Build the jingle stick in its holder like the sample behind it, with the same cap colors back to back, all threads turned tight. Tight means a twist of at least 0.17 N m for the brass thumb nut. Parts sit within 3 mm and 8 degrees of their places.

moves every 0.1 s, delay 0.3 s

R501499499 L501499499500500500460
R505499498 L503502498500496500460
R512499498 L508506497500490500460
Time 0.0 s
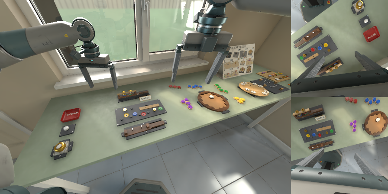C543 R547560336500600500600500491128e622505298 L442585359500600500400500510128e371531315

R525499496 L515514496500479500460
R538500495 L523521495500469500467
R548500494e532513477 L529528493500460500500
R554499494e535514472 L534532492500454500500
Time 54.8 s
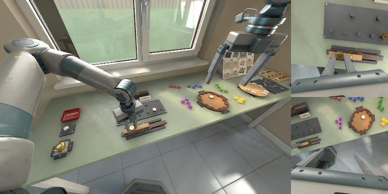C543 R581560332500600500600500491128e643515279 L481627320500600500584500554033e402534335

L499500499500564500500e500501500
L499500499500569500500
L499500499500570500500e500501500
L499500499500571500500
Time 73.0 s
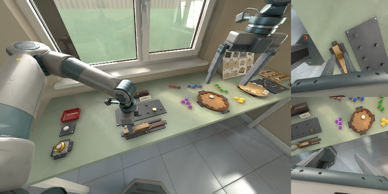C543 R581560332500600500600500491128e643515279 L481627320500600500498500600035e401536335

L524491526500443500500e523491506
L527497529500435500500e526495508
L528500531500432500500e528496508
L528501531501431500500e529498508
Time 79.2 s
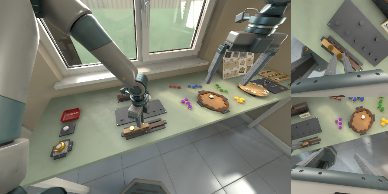C543 R581560332500600500600500491128e643515279 L493622324500600500539500592023e437490322

L500507499
L499507499
L499506499
hold
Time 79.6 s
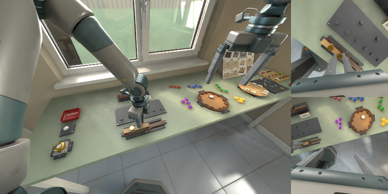C543 R581560332500600500600500491128e643515279 L493624324500600500539500592023e438491323

L499502499
hold
hold
L499500499500519500490
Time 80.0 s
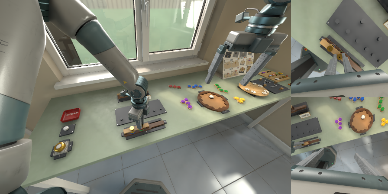C543 R581560332500600500600500491128e643515279 L493626324500600500539500592022e440492324

L499500499500538500500
L499500498500557500500e468534521
L499501498500567500500e449560531
L499501498499571499500e440582535
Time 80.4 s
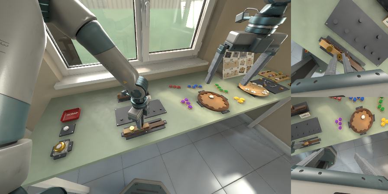C543 R581560332500600500600500491128e643515280 L493626324500600500549500587022e439493324

L498501499499571499500e446586530
L498501499499570499500
L498501499499570500500
L497500499500571500500
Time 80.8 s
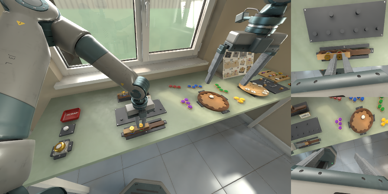C543 R581560332500600500600500491128e643515279 L494626324499600501596501526022e426508332

L497500499500571500500
L497500499500571500500e494511502
L497500499500571500500
L497500499500571501500e498506501
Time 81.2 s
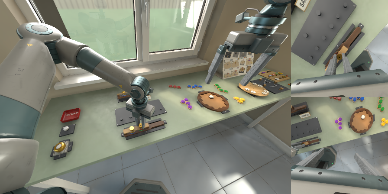C543 R581560332500600500600500491128e643515279 L493626324500600500584500445021e417524337

L497501498500571501500
L496500499500571501500e498505501
L496500499500571501500e498505501
L496500499500571501500e498505501
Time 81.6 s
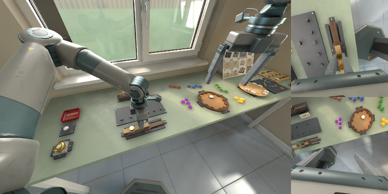C543 R581560332500600500600500491128e643515279 L494626324501600500514500401021e415527338

L497500499500571501500e499505501
L497500499500571501500
L497500499500571501500e500504501
L497500499500571501500
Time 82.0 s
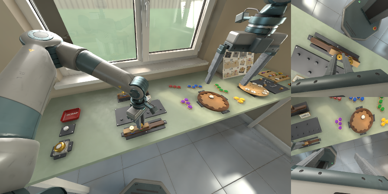C543 R581560332500600500600500491128e643515279 L493626324501600500435501424021e415529338

L497500500500571501500
L498500500500570500500e499505501
L498500499500570500500
L498499499500571500500
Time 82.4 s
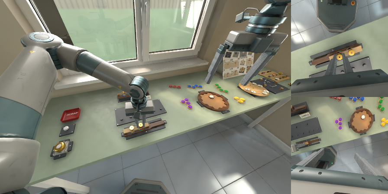C543 R581559332500600500600500491128e643515279 L493626324500600500400500499021e414530338

L498499499501571500500e499504500
L498499499500568500500
L499499499500549500500
L499499499500527500500
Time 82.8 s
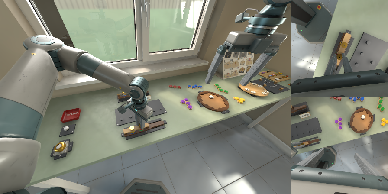C543 R581560332500600500600500491128e643515279 L493627324500600500426500567021e414532339

hold
hold
hold
hold
